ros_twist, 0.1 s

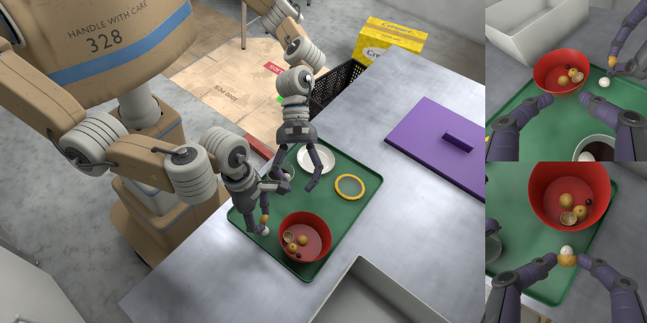R 548 -57 79, 31 15 -94, 43 -90 0, 20, tips 0 -17 146, 0 19 146. L 562 49 101, 57 -59 -57, -76 -64 -11, 29, tips 0 23 146, 0 -22 146. Base. Camera 713 -317 734, -38 43 -82, 75 67 1

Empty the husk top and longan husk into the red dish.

right_twist: {linear: {x: -0.009, y: -0.009, z: -0.003}, angular: {x: 0.00, y: 0.00, z: 0.00}}
right_gripper: {position: 0.005}
right_thumb: {thumb_x: 0.000, thumb_y: 0.000, thumb_z: 0.000}
right_index: {index_x: 0.000, index_y: 0.000, index_z: 0.000}
left_twist: {linear: {x: 0.009, y: -0.006, z: -0.002}, angular: {x: 0.00, y: 0.00, z: 0.00}}
left_gripper: {position: 0.030}
left_thumb: {thumb_x: 0.000, thumb_y: 0.000, thumb_z: 0.000}
left_index: {index_x: 0.000, index_y: 0.000, index_z: 0.000}
cmd_vel: {linear: {x: 0.000, y: 0.000}, angular: {z: 0.00}}
